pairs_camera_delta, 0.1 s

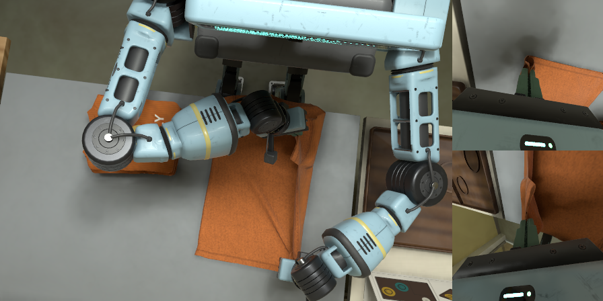R 174 -48 1098, 49 15 86, -87 16 47, 2. L 174 296 1109, -2 17 99, -98 -18 1, 2. Base. Camera 2002, 0 -11 -99

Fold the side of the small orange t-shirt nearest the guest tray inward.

R: position x=+25 y=-1 z=-20 rotation rx=-2.0 ry=-1.4 rz=-3.4 grip=-2 | L: position x=+15 y=+1 z=-5 rotation rx=+0.1 ry=+0.1 rz=-0.1 grip=-2 | base forward=+0 left=+0 turn_left=+0.0
